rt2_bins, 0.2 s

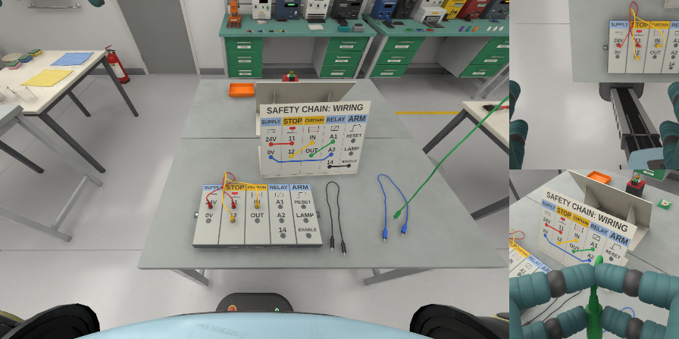R 443 -505 1357, 67 50 -55, 60 -80 0, 0, tips 19 -5 108, 19 7 109, -19 11 108, -19 -12 109. L 467 270 1469, 0 0 -100, 0 -100 0, 112, tips 19 66 131, 19 -66 131, -19 -66 131, -19 66 131. Base. Head 0 53. Camera 127 -2 1524, 61 0 -80, 0 -100 0

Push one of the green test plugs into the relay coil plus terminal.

0 128 128 128 128 128 128 254 128 128 128 128 128 128 128 128 128 128 128 128 128 128 128 128 128 128 0 128 128 128 128 128 128 128 128 128 128 128 128 128 128 128 128 128
